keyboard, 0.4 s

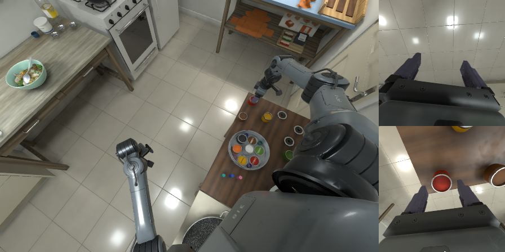R 434 843 532, 0 100 0, -52 0 -85, 70. L -240 792 130, 0 100 0, -69 0 -72, 94. Base. Camera 916, 0 93 36, 100 0 0

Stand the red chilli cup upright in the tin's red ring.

R> d2 f28 w2
